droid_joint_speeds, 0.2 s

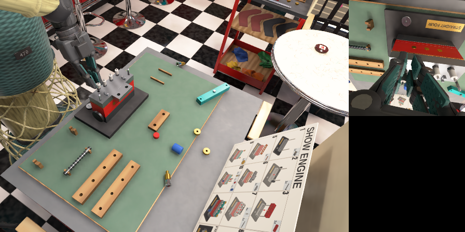R joints 140 19 63 135 99 61 -66, 498 43 172, 37 -2 -93, 11 99 2, 11. Torso joints 559. Base. Camera 970 -283 724, -27 54 -80, 82 56 10

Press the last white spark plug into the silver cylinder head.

[-0.01, 0.01, 0.00, -0.01, 0.01, 0.00, -0.02, 1.00, 0.000, 0.000, 0.000, 0.00]
